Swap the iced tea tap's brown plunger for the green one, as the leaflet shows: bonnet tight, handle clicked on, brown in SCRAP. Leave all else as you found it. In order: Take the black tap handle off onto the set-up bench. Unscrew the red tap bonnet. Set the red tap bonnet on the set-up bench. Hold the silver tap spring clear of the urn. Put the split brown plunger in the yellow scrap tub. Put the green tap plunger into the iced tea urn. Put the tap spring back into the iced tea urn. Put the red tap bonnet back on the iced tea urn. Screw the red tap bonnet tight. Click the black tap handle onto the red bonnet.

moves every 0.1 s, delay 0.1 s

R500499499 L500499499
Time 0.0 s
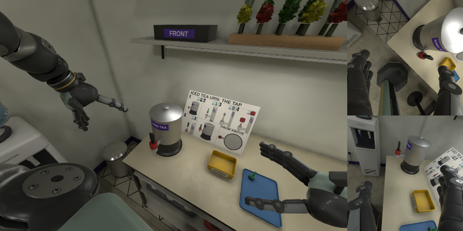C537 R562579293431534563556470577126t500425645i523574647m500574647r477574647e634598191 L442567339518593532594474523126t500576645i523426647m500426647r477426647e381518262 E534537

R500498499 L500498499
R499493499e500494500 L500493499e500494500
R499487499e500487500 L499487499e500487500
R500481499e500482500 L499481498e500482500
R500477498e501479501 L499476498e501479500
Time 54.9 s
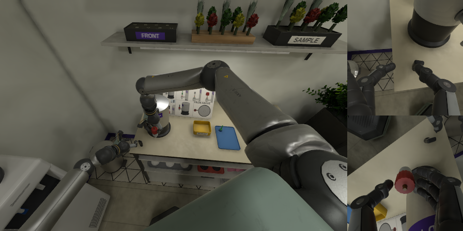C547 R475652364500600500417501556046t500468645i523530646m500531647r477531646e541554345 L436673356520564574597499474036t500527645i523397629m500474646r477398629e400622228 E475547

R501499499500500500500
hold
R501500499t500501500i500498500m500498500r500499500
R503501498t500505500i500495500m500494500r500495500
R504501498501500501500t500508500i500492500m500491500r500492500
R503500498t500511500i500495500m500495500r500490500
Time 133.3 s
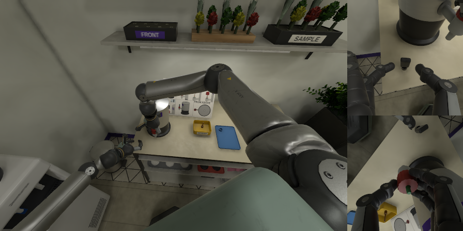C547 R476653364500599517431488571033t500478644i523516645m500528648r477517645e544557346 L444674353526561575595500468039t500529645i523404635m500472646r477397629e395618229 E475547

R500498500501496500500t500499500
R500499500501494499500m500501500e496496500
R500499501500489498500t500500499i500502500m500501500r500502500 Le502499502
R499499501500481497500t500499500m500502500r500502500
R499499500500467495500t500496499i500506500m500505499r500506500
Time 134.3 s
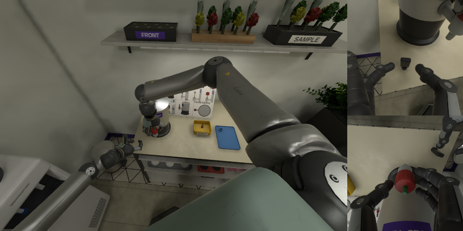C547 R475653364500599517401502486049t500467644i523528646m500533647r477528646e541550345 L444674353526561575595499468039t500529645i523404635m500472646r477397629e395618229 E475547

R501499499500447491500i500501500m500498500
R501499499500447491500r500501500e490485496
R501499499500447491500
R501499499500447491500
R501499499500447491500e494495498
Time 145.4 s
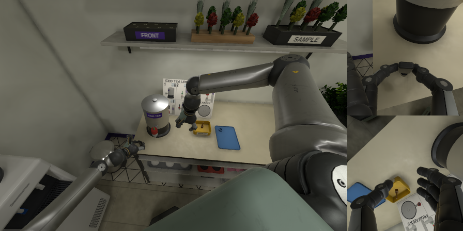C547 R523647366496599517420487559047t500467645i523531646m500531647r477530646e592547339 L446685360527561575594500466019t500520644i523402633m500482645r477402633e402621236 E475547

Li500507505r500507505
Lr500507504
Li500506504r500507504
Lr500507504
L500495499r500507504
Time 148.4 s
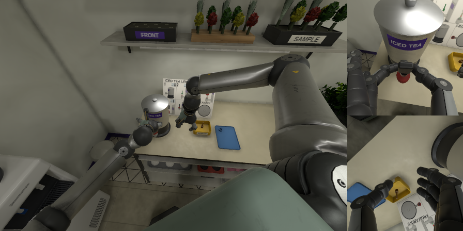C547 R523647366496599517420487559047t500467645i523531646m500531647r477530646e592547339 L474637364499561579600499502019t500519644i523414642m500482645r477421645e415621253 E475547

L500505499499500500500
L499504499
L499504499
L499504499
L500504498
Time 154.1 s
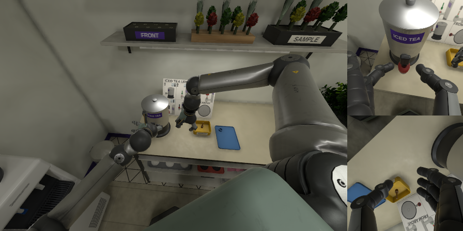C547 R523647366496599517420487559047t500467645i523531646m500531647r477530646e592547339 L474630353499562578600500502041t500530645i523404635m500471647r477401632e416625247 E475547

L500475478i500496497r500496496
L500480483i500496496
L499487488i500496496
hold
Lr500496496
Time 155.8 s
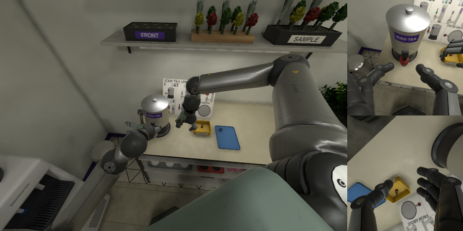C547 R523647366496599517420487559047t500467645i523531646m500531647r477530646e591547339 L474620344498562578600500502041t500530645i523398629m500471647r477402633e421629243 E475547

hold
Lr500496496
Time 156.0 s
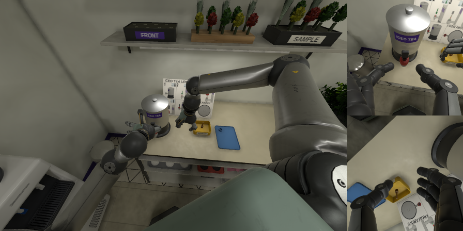C547 R523647366496599517420487559047t500467645i523531646m500531647r477530646e591547339 L474620344498562578600500502041t500530645i523398629m500471647r477402633e421629243 E475547

hold
hold
hold
Lr500496496
hold
hold
hold
Lr500496497
hold
hold
Lr500496496
hold
Lr500496497
Lr500498498
Lr500496497
hold
Lr500499499
hold
Lr500499499
done
